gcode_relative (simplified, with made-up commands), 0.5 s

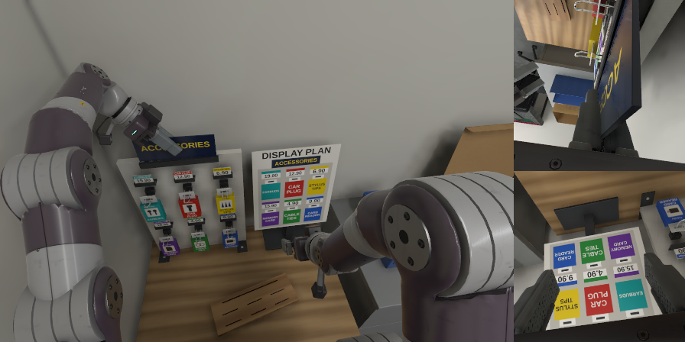R 370 -188 1049, 61 0 -80, 0 100 0, 94. L 567 122 1250, 0 -60 -80, 100 0 0, 7. Base. Camera 24 -12 1649, 73 -10 -68, -14 -99 0

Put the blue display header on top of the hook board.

T2 G91 G1 X-0.3 Y0.7 Z-14.6 A-1.1 B0.0 C0.0 S4.2
